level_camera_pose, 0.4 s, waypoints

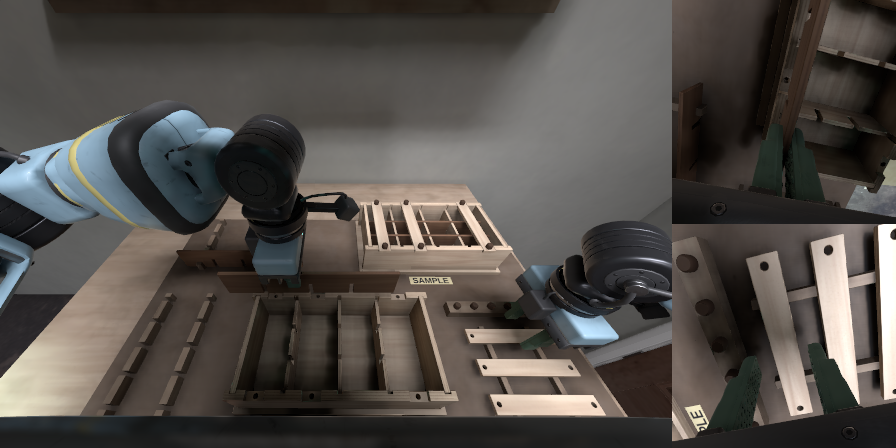R 336 420 154, 0 100 0, 0 0 -100, 42. L -68 319 197, 0 100 0, 0 0 -100, 5. Base. Head 0 45. Camera 1369, 0 71 71, 100 0 0
R584605288500600500500500400042 L483580299500600500500500400005 B500500500 E500500

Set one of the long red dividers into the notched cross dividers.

L495582288500600499500499400000 E501500
